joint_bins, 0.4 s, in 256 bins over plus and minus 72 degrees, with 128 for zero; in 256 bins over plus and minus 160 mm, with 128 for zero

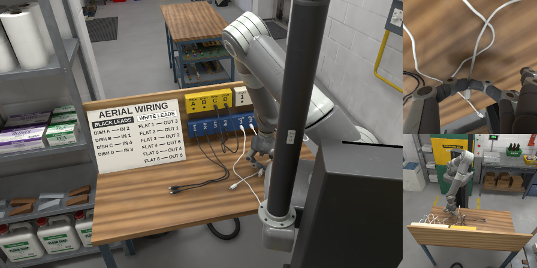R joints -62 50 -37 128 64 32 60, 409 185 56, 0 -1 -100, -20 -98 1, 0, tips 0 -14 158, 30 113 167, 0 8 161, -30 105 171. Torso joints 883. Base. Camera -557 218 944, 78 18 -59, 20 -98 -4

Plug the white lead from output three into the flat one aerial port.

117 117 115 123 87 138 113 0 128 126 129 128 127 128 128 131 130 128 132 125 128 128 128 128
